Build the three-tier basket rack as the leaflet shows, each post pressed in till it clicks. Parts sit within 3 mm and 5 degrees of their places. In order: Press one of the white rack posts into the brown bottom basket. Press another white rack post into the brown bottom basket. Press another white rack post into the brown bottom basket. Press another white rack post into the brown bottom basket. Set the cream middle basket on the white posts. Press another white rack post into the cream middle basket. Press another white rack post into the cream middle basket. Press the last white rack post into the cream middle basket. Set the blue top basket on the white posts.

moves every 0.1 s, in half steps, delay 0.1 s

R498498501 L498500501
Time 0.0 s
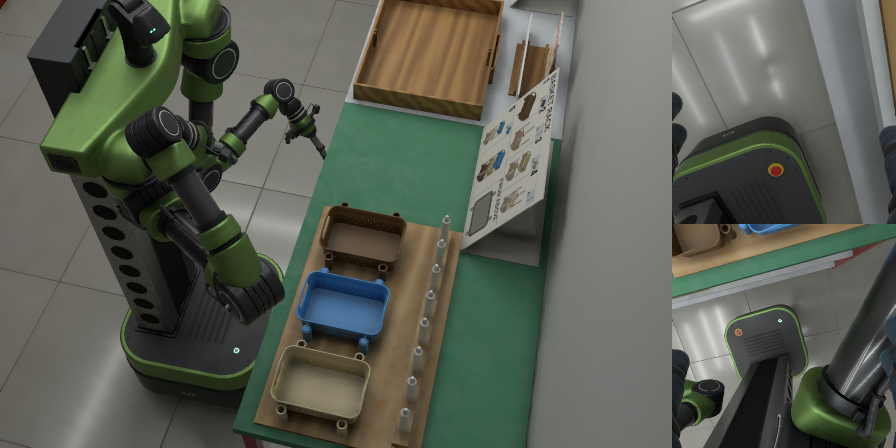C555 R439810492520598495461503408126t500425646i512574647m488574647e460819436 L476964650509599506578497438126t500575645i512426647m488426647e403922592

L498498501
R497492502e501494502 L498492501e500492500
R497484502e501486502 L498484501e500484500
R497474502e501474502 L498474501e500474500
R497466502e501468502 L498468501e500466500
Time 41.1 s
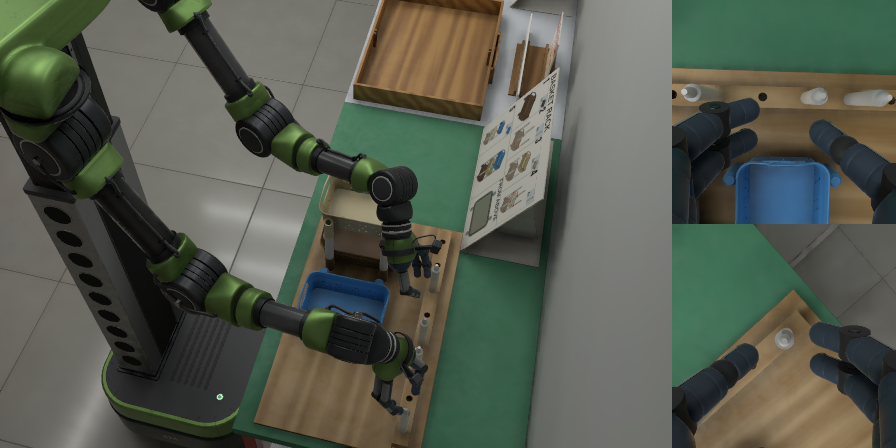C555 R534860400523593472422500437034t500474645i512525647m488525646e431823444 L544856459536593488469500405034t500526645i512475647m488475647e461817538

R506516500500498500500 L516544439
R503510503 L508530467
hold
L500504500
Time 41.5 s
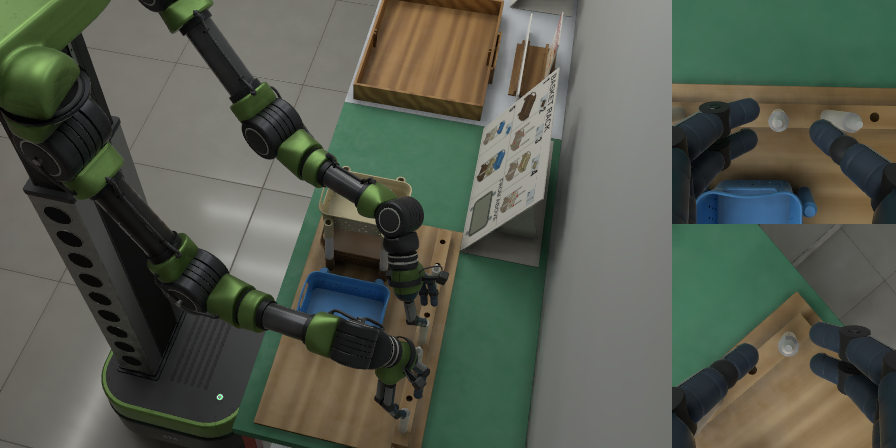C555 R535863399523593472423500436034t500474645i512525647m488525646e432822444 L546863449537592488469500405034t500526645i512475647m488475647e466808530

hold
hold
R497522503 L497522503
R498546504499498498500 L495546504
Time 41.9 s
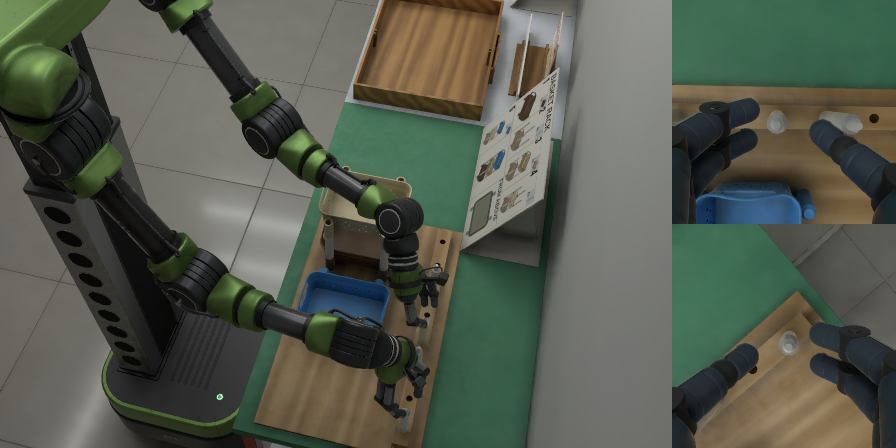C555 R535863400523593472423500436034t500474645i512525647m488525646e432822444 L547863449537592488469500405034t500526645i512475647m488475647e466808530

R497570505 L497568505
R498576504t500504500i500495500m500496500 L497574505t500496500i500505500m500505500
R497570503t500505500i500494500 L498568504t500495500i500506500m500506500
R497556503t500505500m500496500 L497556505m500506500
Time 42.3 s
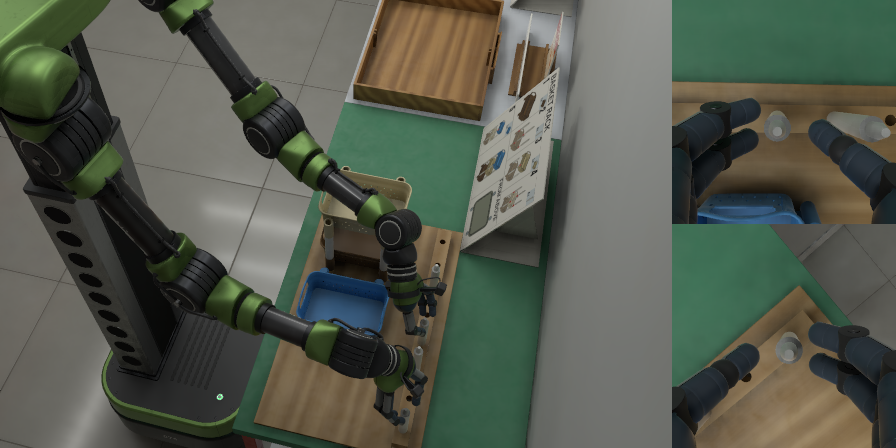C555 R535875400524593472424500435031t500476645i512523647m488523646e431823445 L546874449537592488469500405030t500524645i512477647m488477647e467807529

R497532503t500505500i500494500m500496500 L498532504t500495500i500506499m500506499
Rt500505500i500494500m500496500 L498514504t500495500i500506499m500506499
Rt500505500i500494500m500496500 Lt500495500i500506500m500506500
Rt500505500i500494499m500496500 L495498504t500495500m500505500
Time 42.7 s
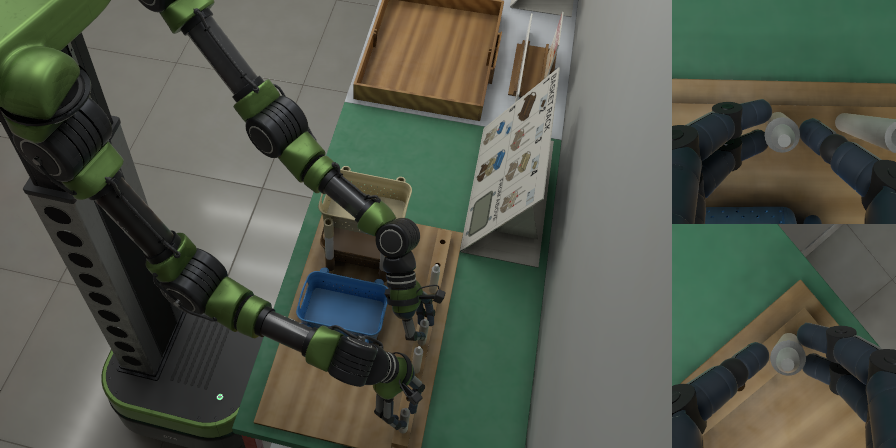C555 R534881400524593472424500435019t500482645i512516647m488519646e431823445 L547881449537592488469500405017t500518645i512484646m488484646e468805528

Rt500505500i500494499m500496500 Lt500495500i500504500m500505500
Rt500500499i500499500m500496500 Lt500501500i500505500m500500499
Rt500499500m500496501 Lt500495498i500505498m500505498
Rm500495500 Lt500484493i500512495m500513495
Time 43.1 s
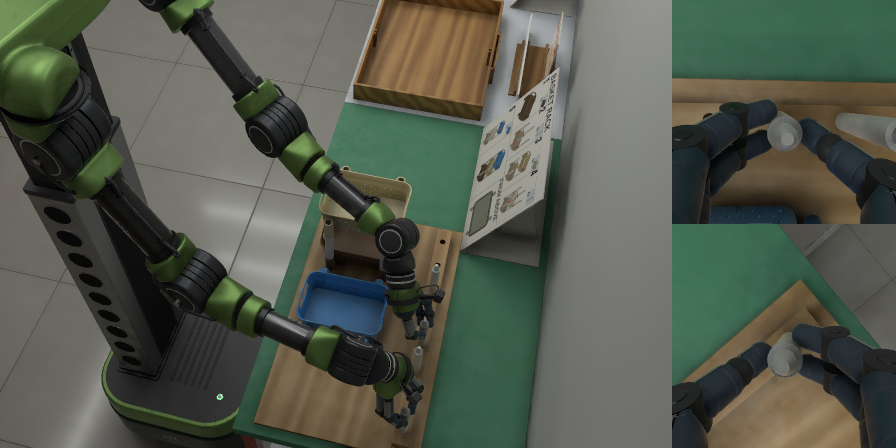C555 R534881400524593472424500435013t500484646i512514647m488515647e431823445 L546880449537592488469500405013t500517646i512487647m488486647e468805528

Rt500506498i500495498m500497499 Lt500474487i500517491m500519492
Rt500517493i500487495m500491495 Lt500480490i500514493m500514494
Rt500522490i500484493m500487494 Lt500481491i500515493m500515494
Rt500519491m500486494
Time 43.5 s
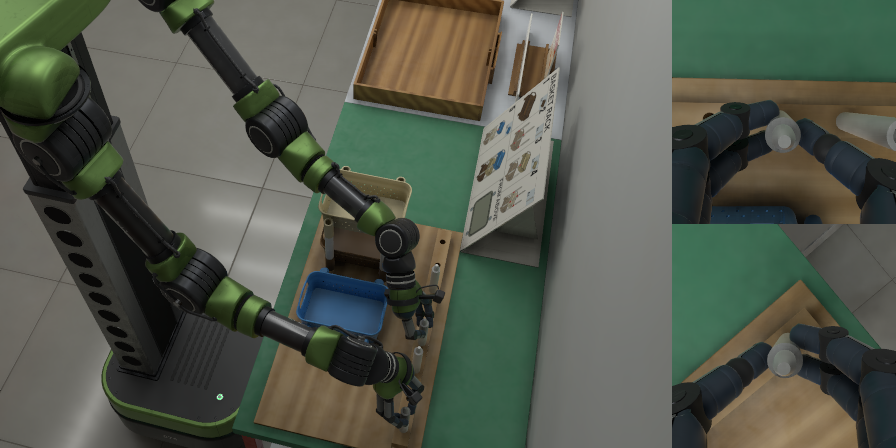C555 R534881400524593472424500435010t500486645i512512646m488513646e431823445 L546881449537592488469500405009t500514644i512488646m488488646e468805528

R498498504m500485494 L497494503
Ri500485494
hold
hold
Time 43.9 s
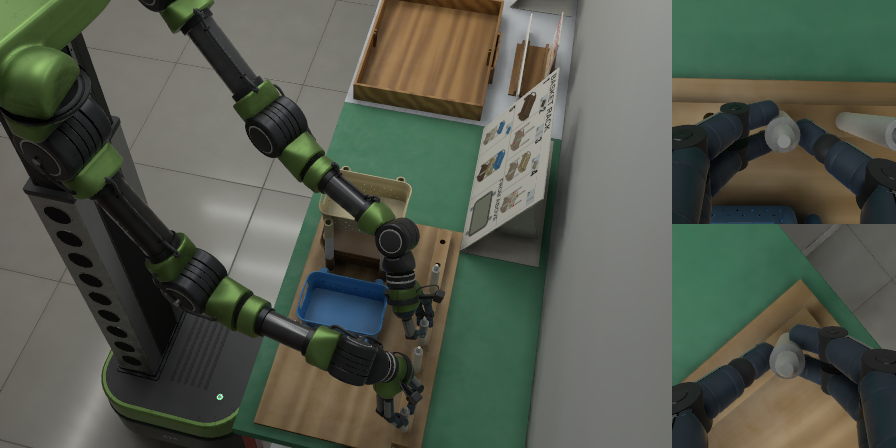C555 R534881400524593472424500435009t500487644i512512646m488513646e431823445 L546880449537592488469500405009t500514644i512488646m488487646e468805528

R500466503 L497466503
R496436508 L494434505
R489414536 L486402520
R474416569t500519491i500483493m500484493 L473388539t500480490i500518492m500517493
R463428599t500520490i500482492m500482492 L461386559t500477488i500520490m500519491
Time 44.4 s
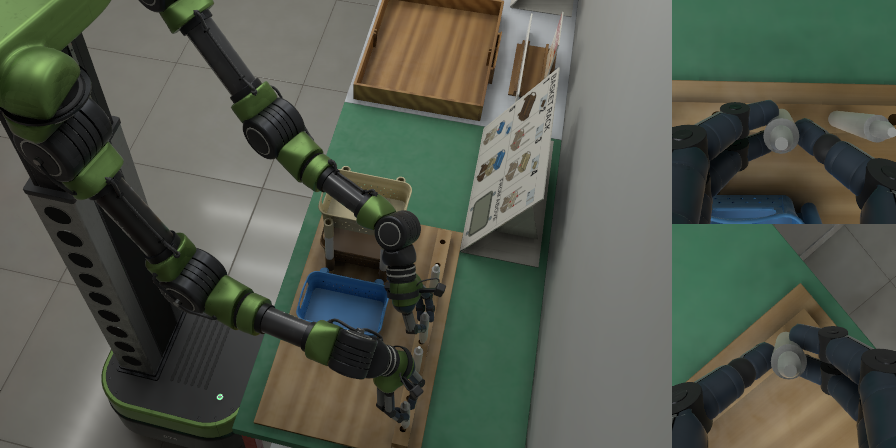C555 R534873401524593472424500435009t500487644i512512646m488513646e430824446 L546872449537592488469500405009t500514644i512488646m488488646e466809530

R458438614500498500500t500522488i500480490m500480490 L456388572t500475486i500522489m500521490
R456446621501492502500t500524487i500478490m500479490 L454396581
R454450623501484502500 L453402587t500476487
R453452621500478503500 L451410591
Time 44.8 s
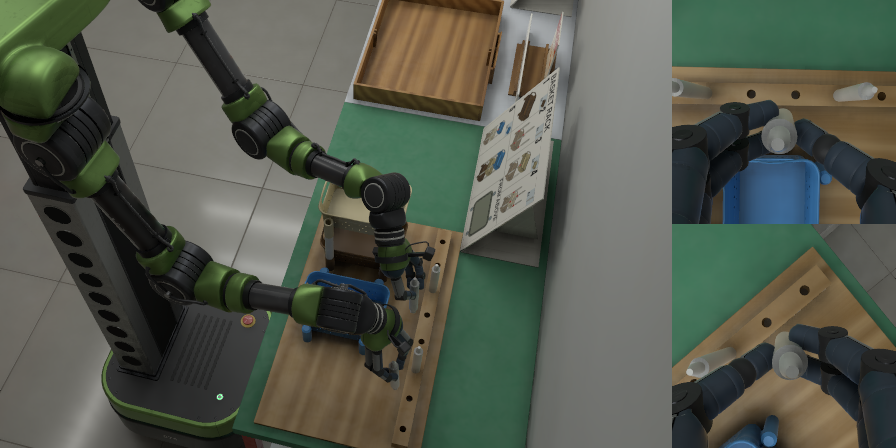C555 R528861419525593472425500434008t500488644i512512646m488513646e422829454 L539853460537592487469499405008t500513644i512488646m488488646e458818538

R453454621500474503500 L450414595
R453454621500470503500 L448422602
R452454622501468504500 L446426606
R453452624500466506500 L447436611501494502500
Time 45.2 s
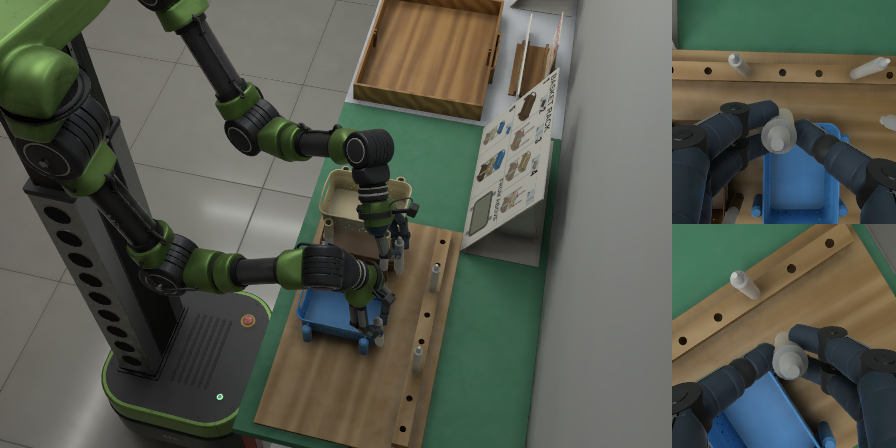C555 R520853439527593475435499424008t500488644i512512646m488513646e415833460 L531838475538592487469499405008t500513644i512488646m488488646e453824546

R453452624500464506500 L448442615504488502500
R453452621500464506500 L448452618505482503500
R452454619501464504500 L447460621505476503500
R452452619501464504500 L446470622505472503500
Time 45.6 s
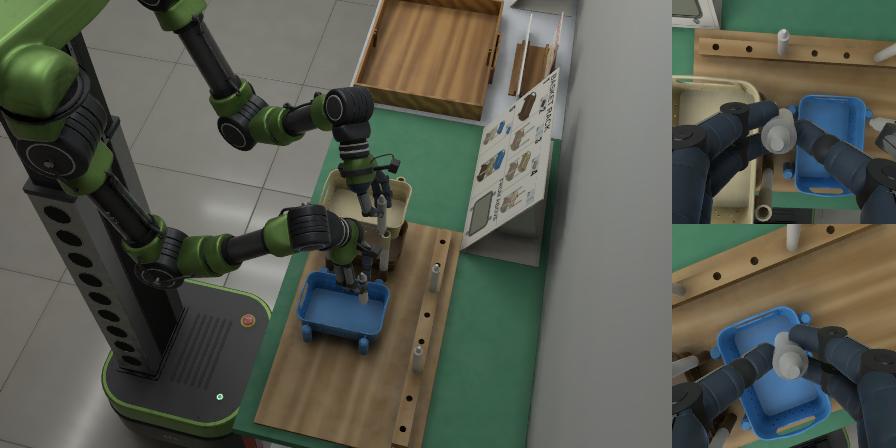C555 R513845460529594480451497413008t500488644i512512646m488513646e412834465 L522828494538592490474500403008t500513644i512488646m488488646e448829554

R452450619501464504500 L447478623505470503500
R452450619501466504500t500523488m500478489 L449488625505470503500
R453450618500468503500 L450498626505470503500
R455452614500472503500 L454510623507472502500
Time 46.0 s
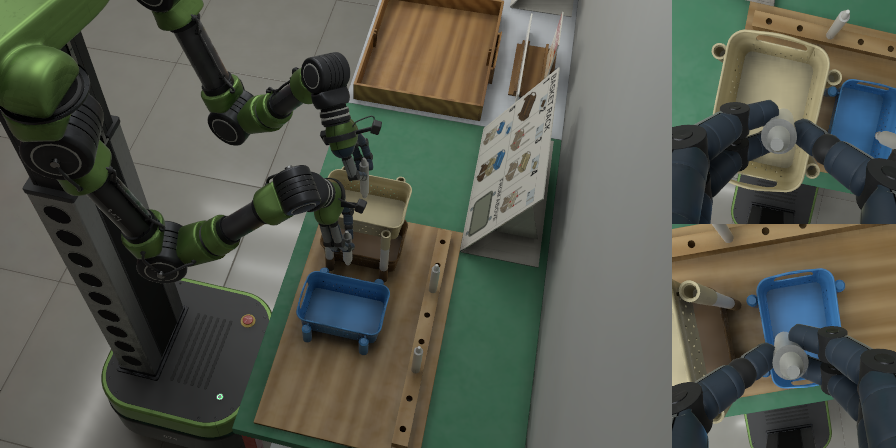C555 R505837480531594486470496405008t500488644i512512646m488513646e412834469 L513823515538593498490502401008t500513644i512488646m488488646e440833561

R456456606500476503500 L458518614507476502500
R462466588500482503500 L465526592505482503500
R468480567500488503500 L474528569504486502500
R481490540501492502500 L485520539
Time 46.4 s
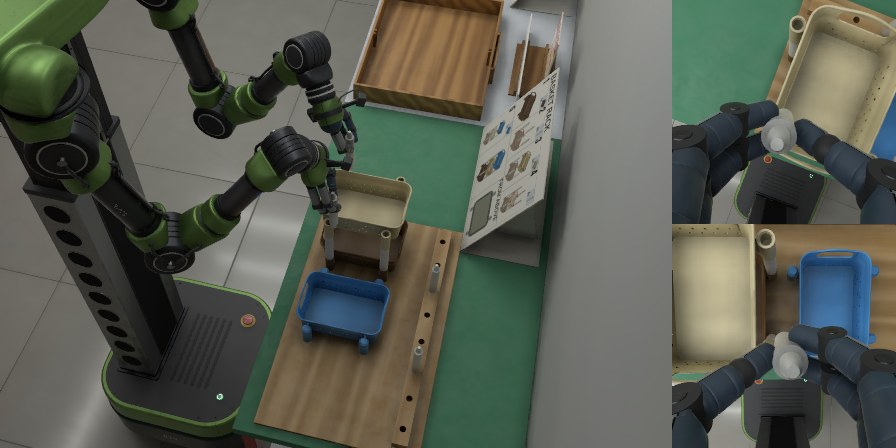C555 R497830499531594490484495401008t500488644i512512646m488513646e414833474 L506826535536593506504505400008t500513644i512488646m488488646e430836569

L491510518
hold
hold
hold
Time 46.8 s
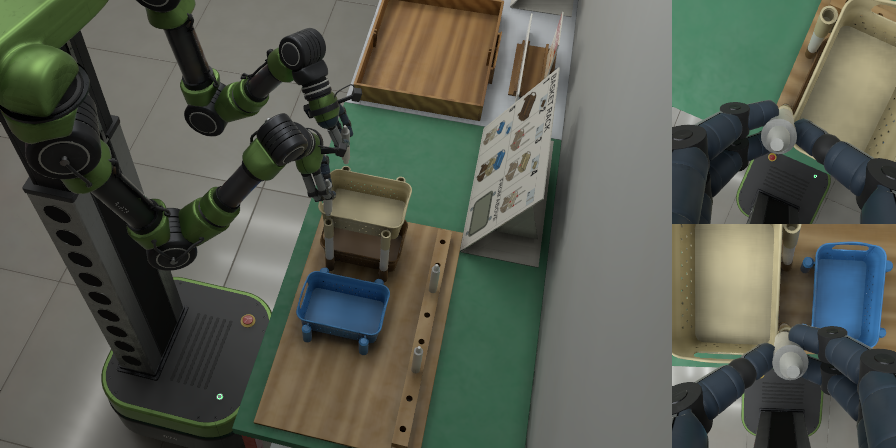C555 R495829504531595492488495401008t500488644i512512646m488513646e414833475 L505829540535593508508506400008t500513644i512488646m488488646e426837571

hold
Lt500477488i500523488
L499500498
R496500498
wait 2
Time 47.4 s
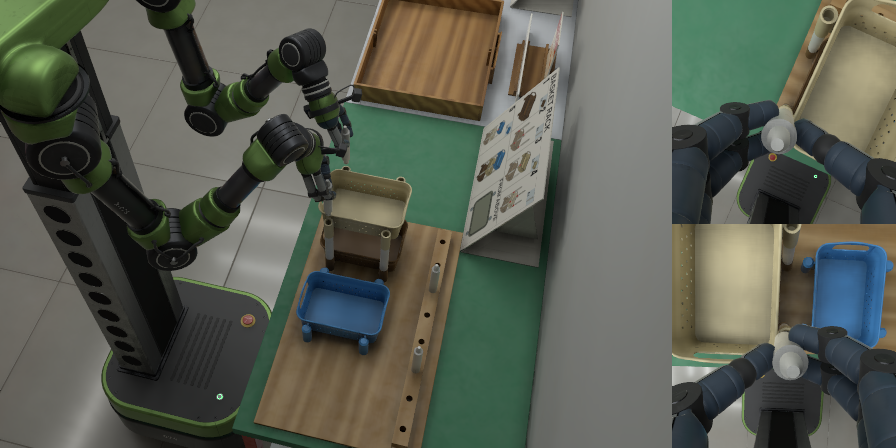C555 R495829504531595492488495401008t500488644i512512646m488513646e414833475 L505829540535593508508506400008t500513644i512488646m488488646e426837571

hold
Rt500522489i500478489
hold
R497508500 L497508500498500504500
R497526497497500500500 L497526500496500508500
R497542497 L498542501498500510500
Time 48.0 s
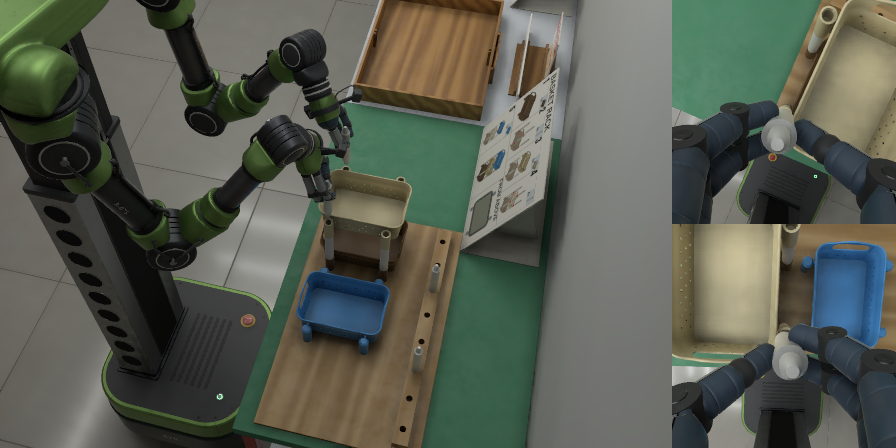C555 R495829504531595492488495401008t500487644i512512646m488513646e414833475 L505829540535593508508506400008t500513644i512488646m488488646e426837571

R497550500497500500500 L497550503
R497542500 L497542503
R497524500499500498500
L497508500
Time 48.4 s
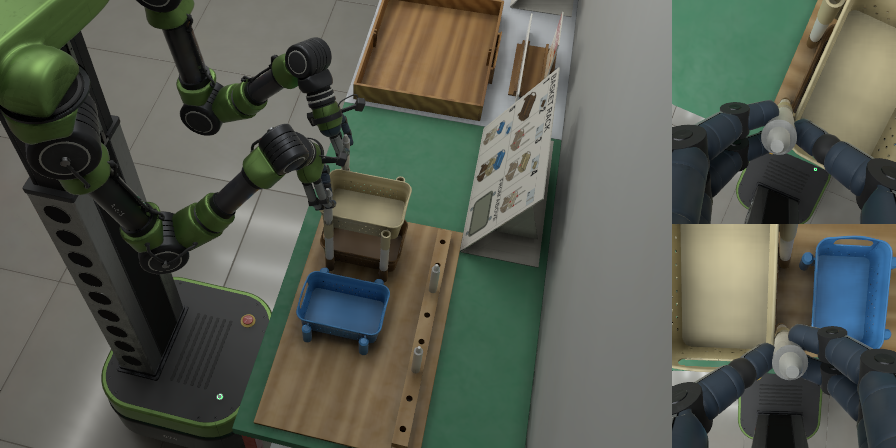C555 R495837504531595490488494401008t500487644i512512646m488513646e409835474 L505837540531595507507505400008t500513644i512488646m488488646e422837573

R497500500 Lt500482493i500519491m500518492
Lt500485494i500517492m500516493
hold
Lm500515493
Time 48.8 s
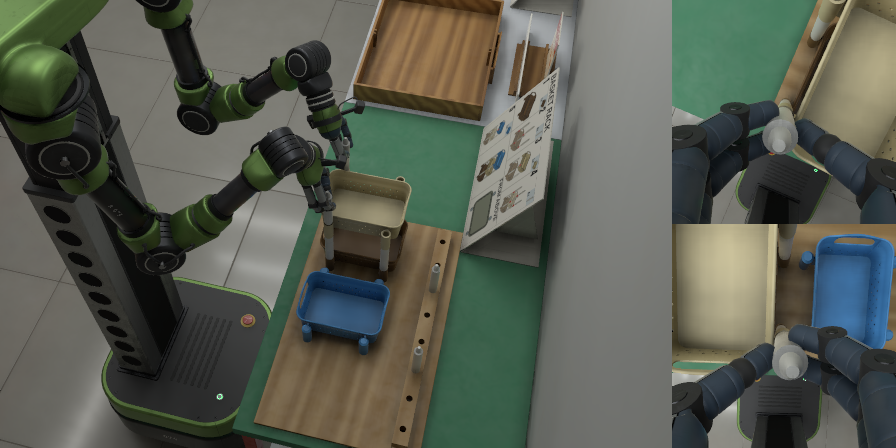C555 R495838503531594490488494401008t500487644i512512646m488513646e408835474 L505838540531595507507505400009t500514645i512488646m488488646e421837573

R497500500m500477488 L497500500
R497508500 L497508500
R497516500 L497516500
R497522500 L497520500
R497524500 L497522500t500482493i500518492m500516493
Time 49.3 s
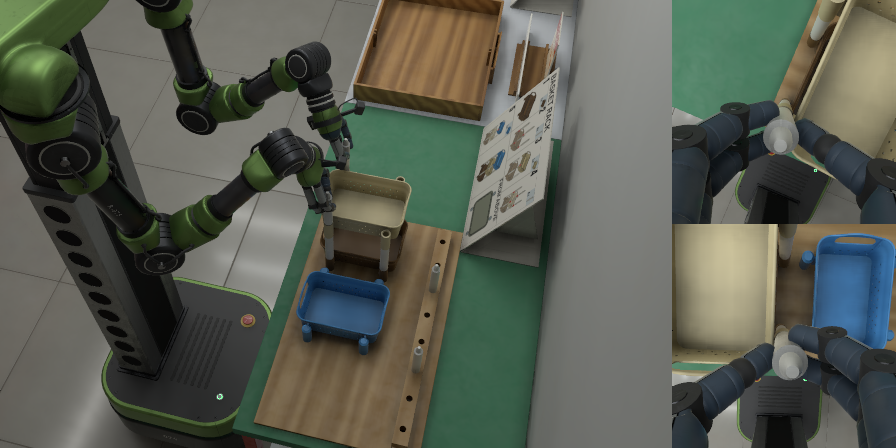C555 R495839504531594490488494401008t500487644i512512646m488513646e407835474 L505839540531595507507505400009t500514645i512488646m488488646e420837573

L500522500t500480491i500519491m500518492
Rt500524487i500479490m500480491 Lt500476487i500520491m500520491
Lt500475486i500521490m500521490
hold
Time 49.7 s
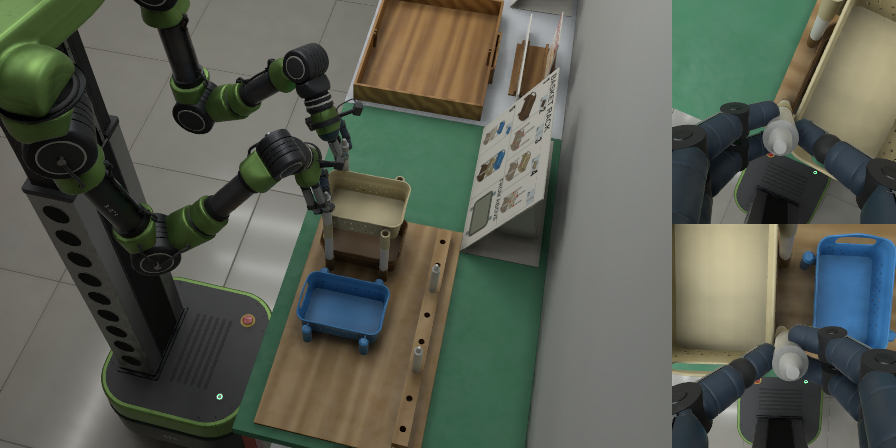C555 R495839504533594490488494401007t500488643i512512646m488513646e407835473 L504839540532594507508505400008t500513644i512488646m488488646e419837573

hold
R500506497t500518492i500484493m500484494 L500504500t500481491i500516493m500516493
R500494497t500506497i500494498m500494498 L500494500t500494497i500506498m500506498
R502492499t500499500i500501500m500501500 L503492500t500501500i500499500m500499500
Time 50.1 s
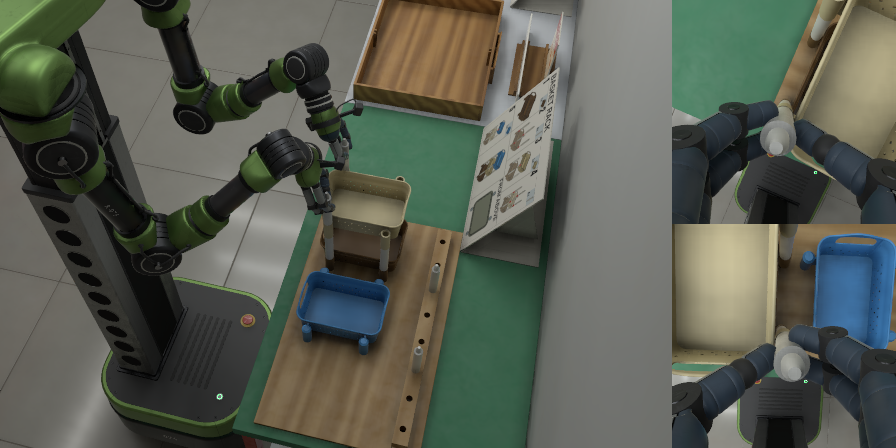C555 R495839504532594490488494401007t500488643i512512646m488514646e407835473 L504839540532594507508505400008t500513643i512488646m488488646e420837573

Rt500498500i500502500m500502500 Lt500502500i500498500m500498500
Rt500498500i500503500m500503500 L497494500t500502500i500497500m500497500
Rt500497500i500504500m500504500 Lt500503500i500496500m500496500
Rt500492501i500509500m500507500 Lt500508501i500492500m500491500
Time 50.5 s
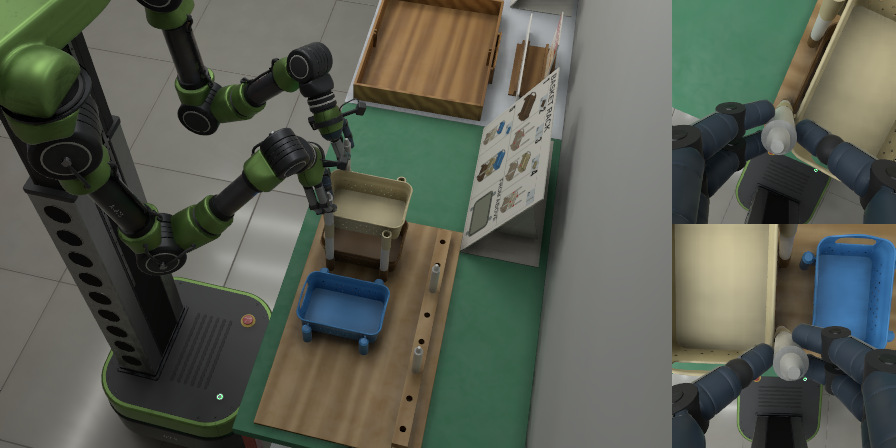C555 R496839504531595490488494401013t500485644i512514647m488516646e408835474 L505839540531595507507505400014t500516644i512485646m488485646e421837573

Rt500492501 Lm500493500
Ri500505500m500503500 Lt500505501
R502502499t500498501 L502500499t500502501i500498500
Rt500499501 L502500499
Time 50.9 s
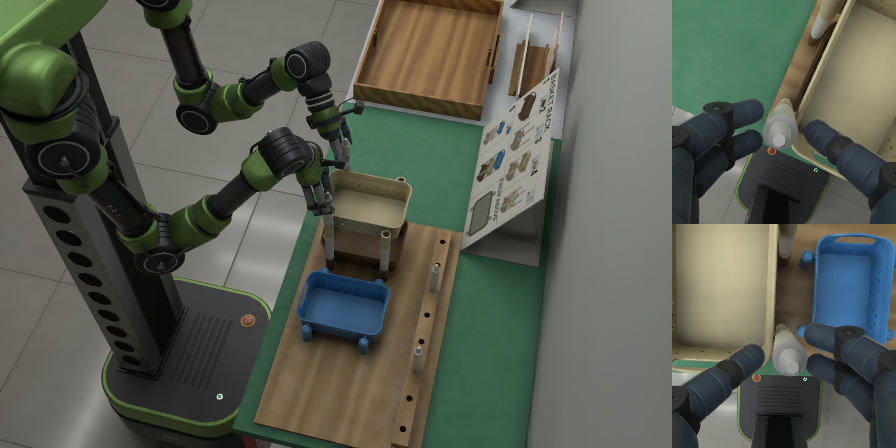C555 R495838504531594490488494401028t500478645i512522647m488522646e408835474 L504838540531595507507505400028t500523645i512478646m488478646e421837573

hold
hold
hold
R497470500t500497500i500503500m500503500 L497468500t500503500i500498500m500498500
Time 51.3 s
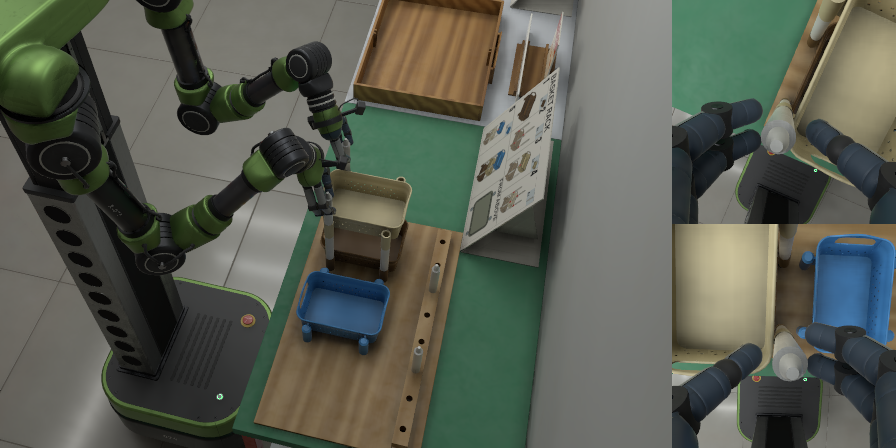C555 R495839503531594490488494401029t500476645i512522647m488522646e408835474 L505838540531595507507505400029t500524645i512477646m488477646e421837573

R502442496500502500500 L503438497
R526434478500506500500t500498500i500502500 L528416492499502498500t500502500m500498500
R553452458500512500500 L558422482i500499500
R575488434502516499500 L588454468499504498500
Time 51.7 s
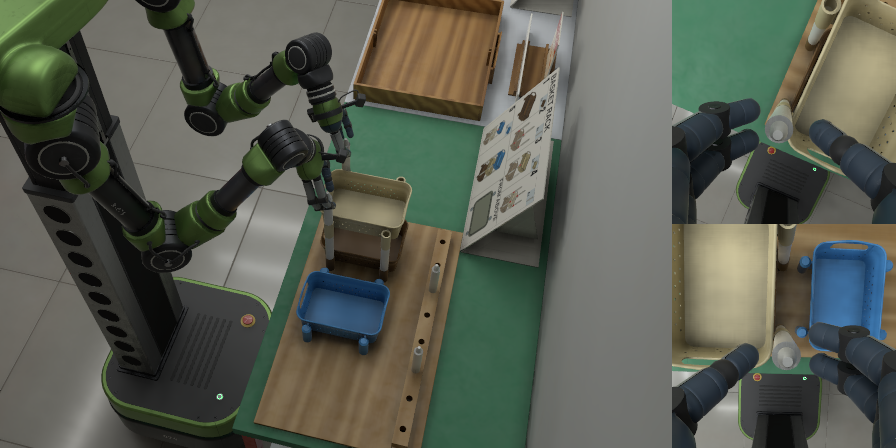C555 R496832503531594490487494401034t500474645i512525647m488525646e413834475 L506830540531595507507505400033t500526645i512476646m488476646e428836571

R583520422503518497500 L606488452499506498500
R582544412502520496500 L610520441497510497500
R576552407502522496500 L605536432497512497500
R572554405502524496500 L597546426496512495500
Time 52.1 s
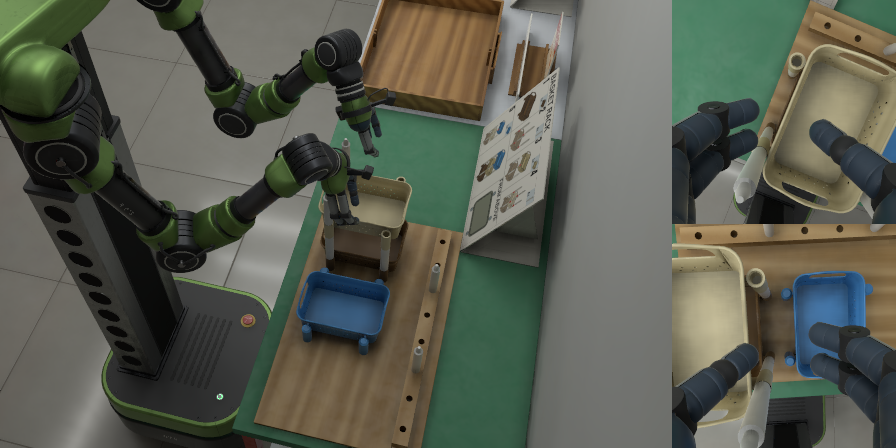C555 R510833491531594488477495403034t500474645i512525647m488525646e420831472 L523826533532595505504504400034t500526645i512475646m488475646e445832566

R568556403502526496500 L589552419498512494500
R566556402500526494500 L583556412496512493500
R564556399500526494500 L577558406496512493500
R561556396500524494500 L568560398495512494500
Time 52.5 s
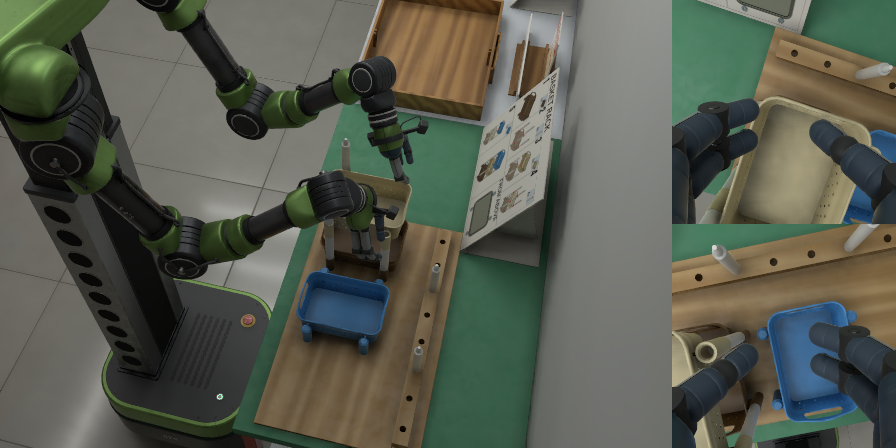C555 R522842474530594485463497407034t500474645i512525647m488525646e423830467 L539834519534594502497503400034t500526645i512475646m488475646e453828561

R560556394502524496500 L558562396496512495500
R556554393502524496500 L547566392496512495500
R553552392502524496500 L539568391496510495500
R547550395499520496500 L528572397496508495500
